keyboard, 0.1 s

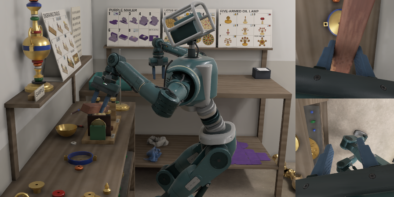R 71 488 2378, 3 100 -2, 96 -3 27, 46. L -207 453 1566, -39 90 -18, -90 -34 27, 36. Base. Camera 1420, 0 25 97, 100 -1 0

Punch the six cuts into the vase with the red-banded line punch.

L> x36 B -7 4 2.5
